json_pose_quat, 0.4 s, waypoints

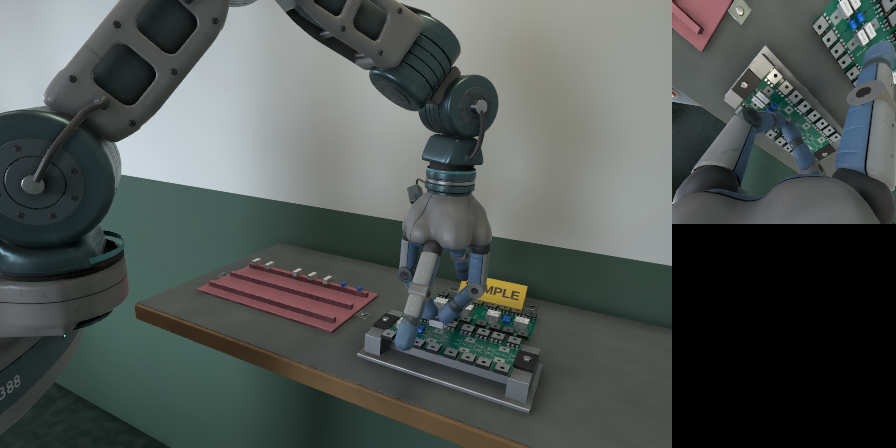R 630 137 71, 0 0 -100, 83 -56 0, 0, tips 0 -10 157, 119 0 143, 0 10 157, -119 0 143. Base. Camera 455 -417 341, 6 96 -27, 100 -6 3
{"arm": {"position": [0.630, 0.137, 0.071], "rotation": [0.001, 0.882, 0.471, 0.001], "gripper": 0.000, "thumb": [0.000, -0.010, 0.157], "index": [0.119, 0.000, 0.143], "middle": [0.000, 0.010, 0.157], "ring": [-0.119, 0.000, 0.143]}, "base": [0.000, 0.000, 0.000]}

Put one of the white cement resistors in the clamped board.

{"arm": {"position": [0.630, 0.137, 0.066], "rotation": [0.001, 0.882, 0.472, 0.001], "thumb": [0.000, -0.008, 0.156], "index": [0.120, 0.000, 0.143], "middle": [0.000, 0.007, 0.155], "ring": [-0.120, 0.000, 0.143]}}
